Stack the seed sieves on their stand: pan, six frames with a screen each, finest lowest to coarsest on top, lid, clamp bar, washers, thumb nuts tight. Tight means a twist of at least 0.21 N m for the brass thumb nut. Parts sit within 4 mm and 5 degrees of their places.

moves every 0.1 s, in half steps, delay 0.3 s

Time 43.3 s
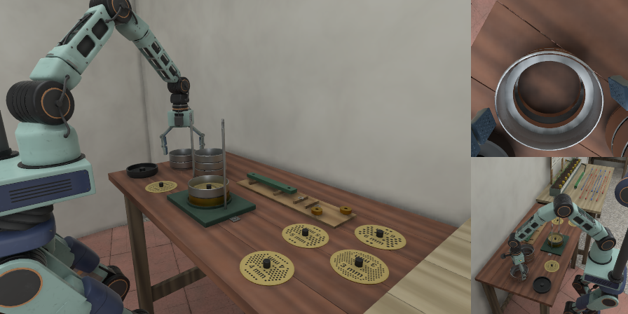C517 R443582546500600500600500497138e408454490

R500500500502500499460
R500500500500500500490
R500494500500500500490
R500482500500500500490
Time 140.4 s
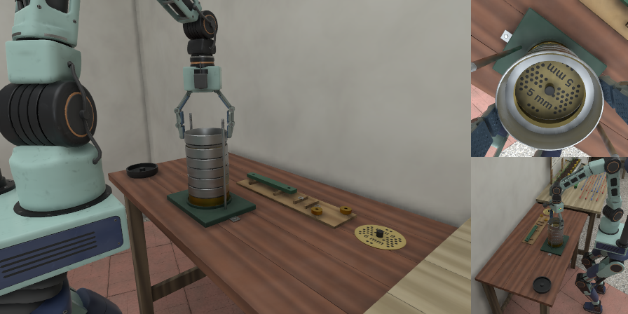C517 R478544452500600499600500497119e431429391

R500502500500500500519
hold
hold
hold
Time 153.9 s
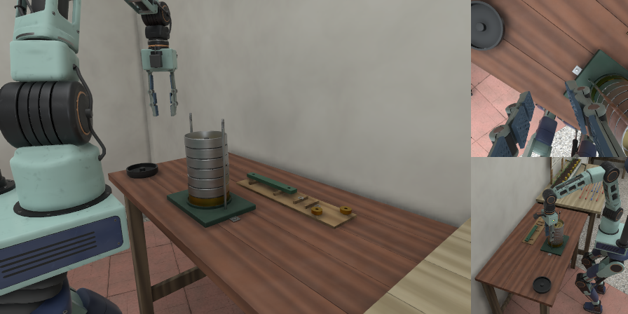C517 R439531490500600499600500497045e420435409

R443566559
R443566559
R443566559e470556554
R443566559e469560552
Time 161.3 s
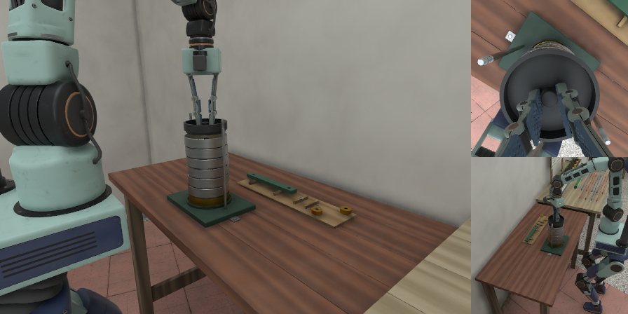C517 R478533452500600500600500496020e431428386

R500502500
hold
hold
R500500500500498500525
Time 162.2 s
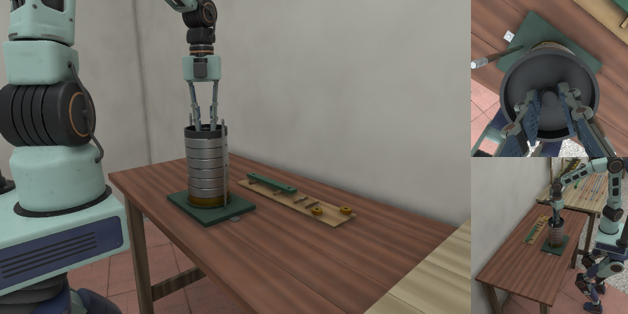C517 R478536452500600500600500497032e430428388

R500498500
R503488501
R507476503500498500500
R522468510500492500500
R542466518500484500500
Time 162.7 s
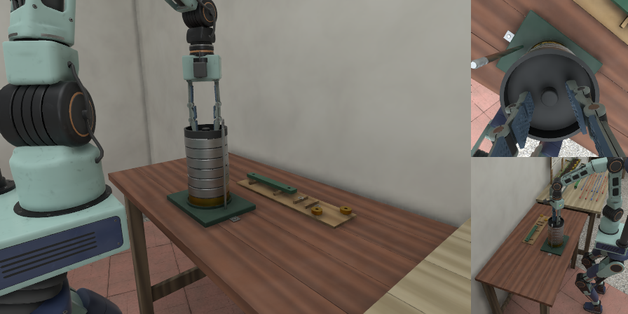C517 R478536452500600500600500497046e430428388

R567474529500474500500
R582486536500468500500
R584498537500468500500
R579510536500470500500
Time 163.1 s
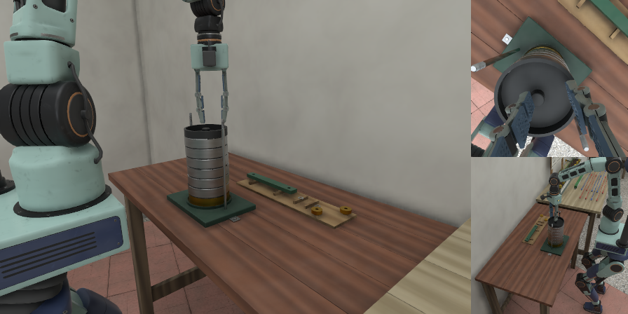C517 R485529455500600500600500506046e431429390

R574522532501472497500
R572532533501472497500
R568544530502474499500
R565556528502476499500
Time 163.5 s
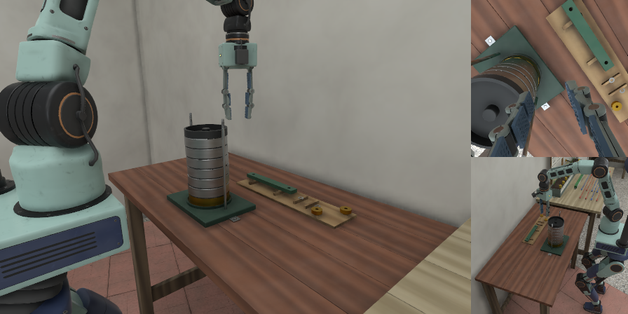C517 R503529463499600499595501530046e438435406

R561568526502478499500
R555576524501478497500
R550586523501480497500
R543592520502484499500e539554537
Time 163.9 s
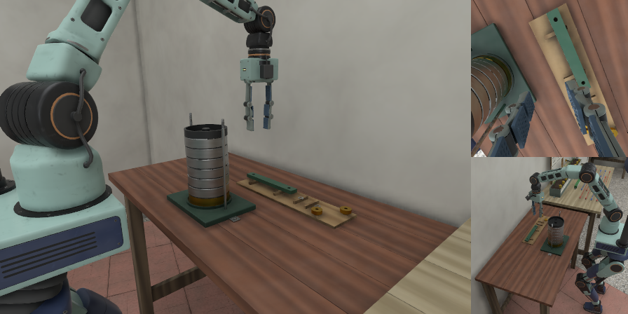C517 R518540470499600499588501548046e450444417

R533588515503490498500
R520578509502494496500
R508558505501496497500
R499536503
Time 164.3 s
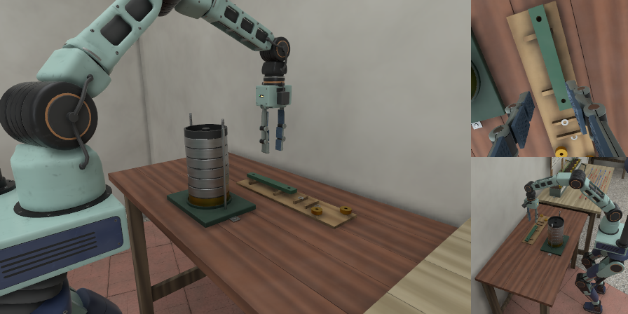C517 R528559474499600499580501560046e461456426

R500516500
hold
hold
hold
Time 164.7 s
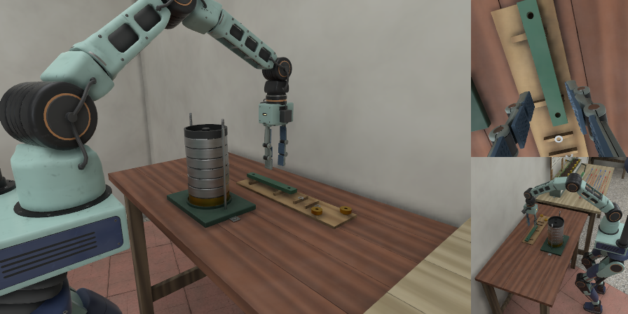C517 R530571475500600499579501562046e465462430

R494506506500500500504
R490516511
R484534519
R480546522
R486552516
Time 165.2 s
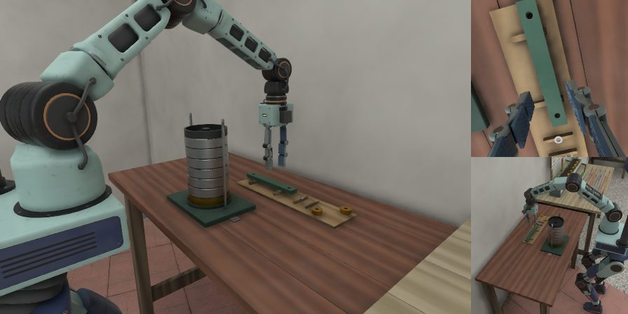C517 R530571476500600500579500562046e465463430

R494550506
R500536500
R502522499
hold
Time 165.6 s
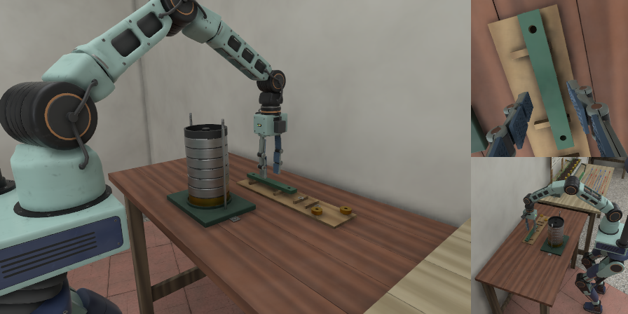C517 R526580480500600499579500562050e465467434

hold
hold
hold
R500500500500500500460
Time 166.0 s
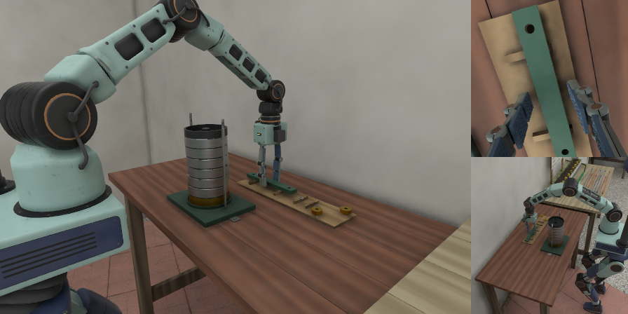C517 R526586479500600500579500562050e466469435

R500500500500500500460
R500500500500500500460
R500500500500500500464
hold
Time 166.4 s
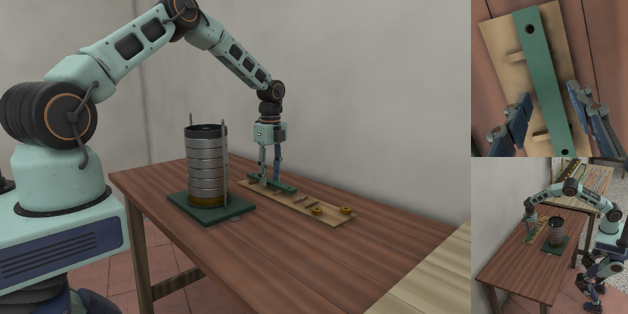C517 R526586479500600500579500562047e466469435

hold
hold
R500490500
R500476500
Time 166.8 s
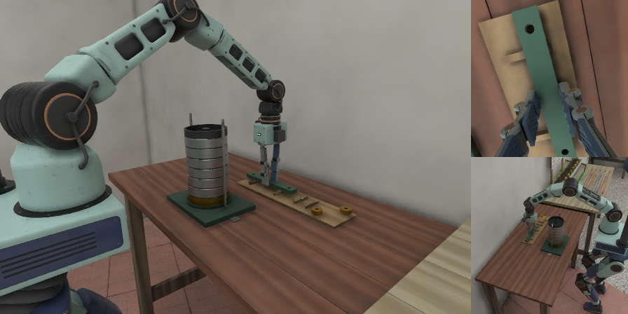C517 R526586479500600500579500562027e466469435

R497454499e484478493
R492436495e476466489
R481418488e469450477
R467408481e460440466
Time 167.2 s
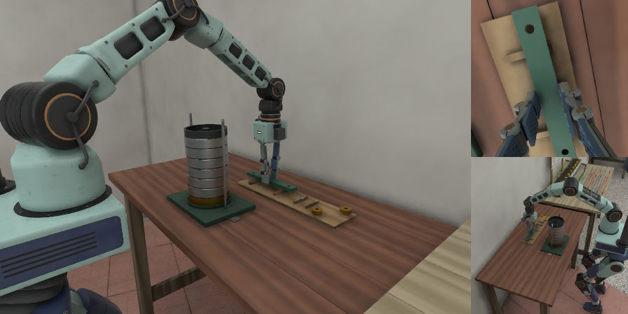C517 R526583479500600500579500562027e465468434

R459404476e454436460
R456408475e456440459
R455410474e456446456
R455410474e457450454
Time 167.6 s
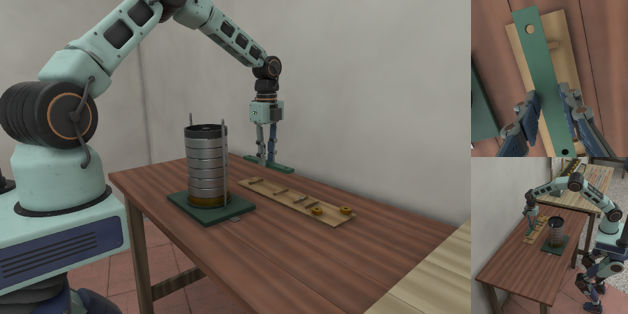C517 R522566477501600500579499562027e458457429

R454408475
R453410473498502501500
R450412470
R445414468
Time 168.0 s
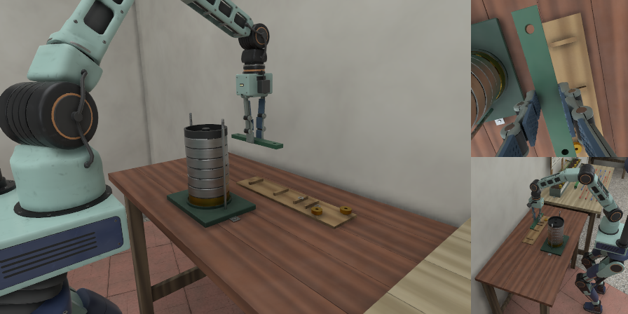C517 R512546471501600501579499562027e448444418

R444426467
R441436466
R439454467
R439474467
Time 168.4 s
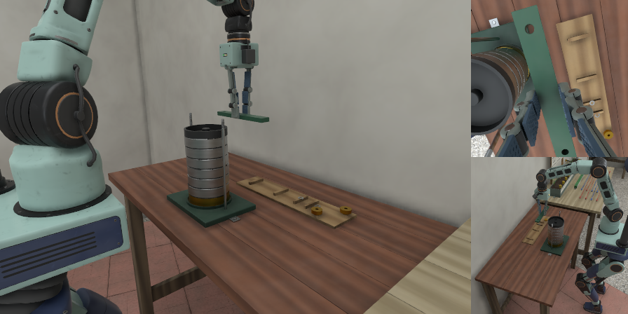C517 R501526465501600501579499561027e439434405

R438492465
R438506465
R456516475
R478520488
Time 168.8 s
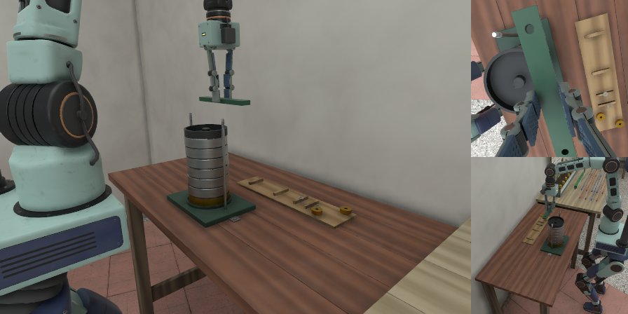C517 R488515457501600500579499561027e433429390

R493512497
hold
R500500500
hold
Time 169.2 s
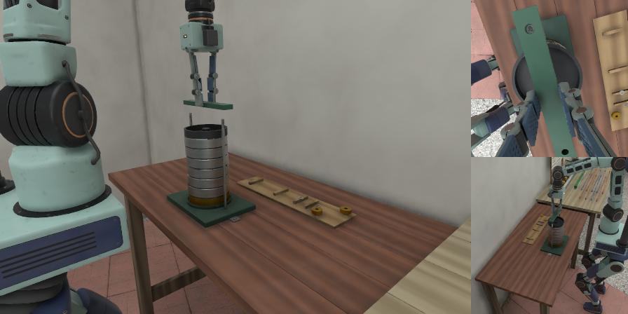C517 R479518451501600500579499561027e430427381

R500502500
R498508501
R497518502
R497524502
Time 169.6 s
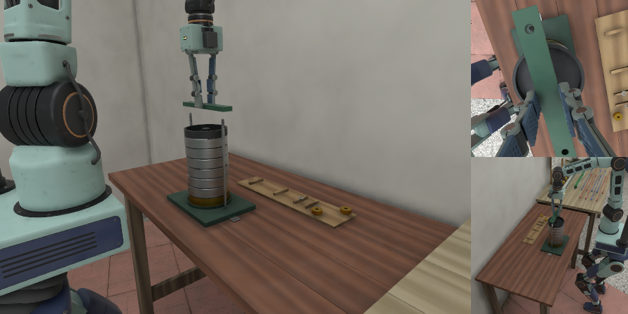C517 R479519451500600500579500561027e430427381

R498526501
R500524500
R500522500
R500520500
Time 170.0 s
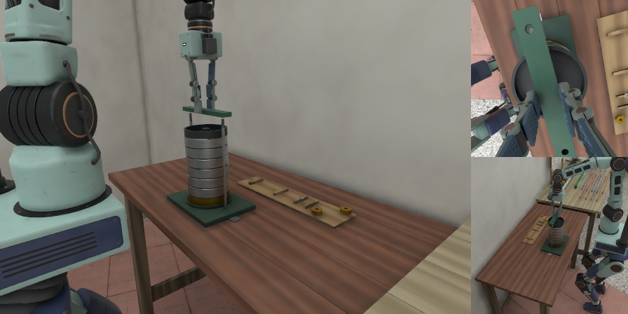C517 R478523452500600499579500561027e430427382

R500516500
R500508500
hold
R500500500
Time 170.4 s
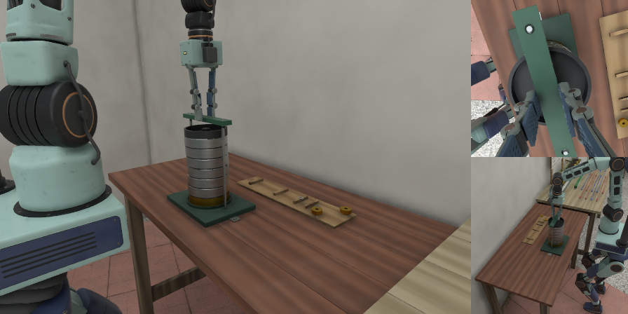C517 R478528452500600500579500561027e431427383

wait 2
R500508500
R501514502
R501518502
R500516500
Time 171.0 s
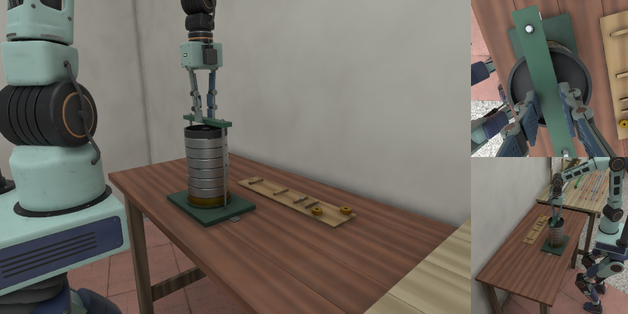C517 R478529452500600500579500561027e431427384

R500510500
hold
hold
R500504500500500500515
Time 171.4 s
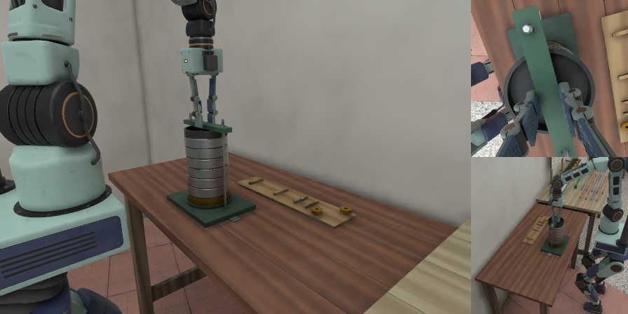C517 R478532452500600500579500561027e431428385

hold
hold
hold
hold
hold
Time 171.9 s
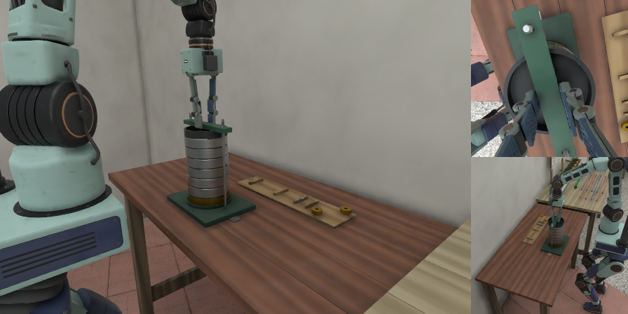C517 R478532452500600500579500561034e431428386

R500492500
R502480499
R511466498500508500500
R523454500500516500500
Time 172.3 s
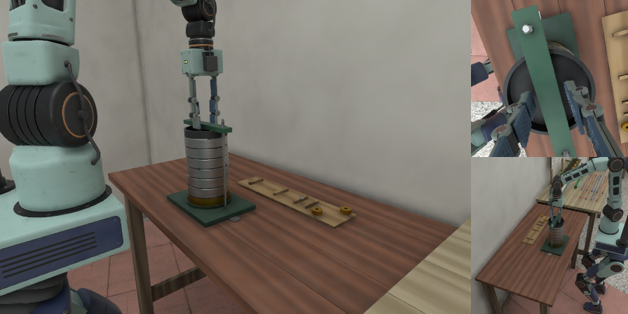C517 R478532452500600500579500561042e431428386

R537456498501524502500
R547470496501532502500
R554486497500536500500
R554498497500536500500
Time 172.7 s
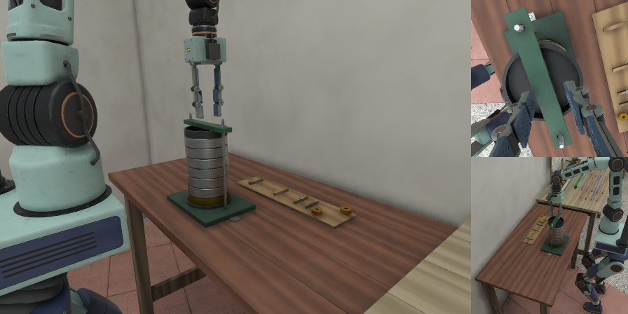C517 R482524452500600500584500555042e431427384

R553508498500536500500e512510538
R554514497499536498500
R554520499499536498500
R556526498500536500500
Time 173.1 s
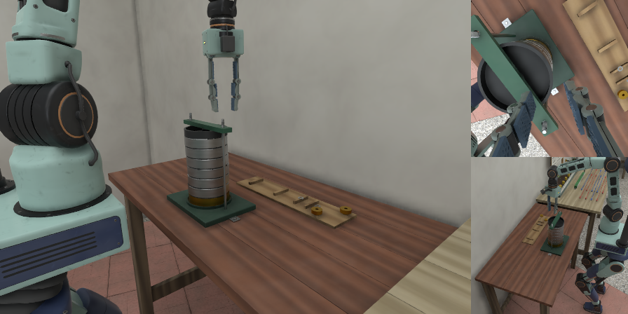C517 R493522451499600500595500530042e434428389

R554532497500536500500
R553536498502536499500
R553540498502536499500
R554544497501536497500
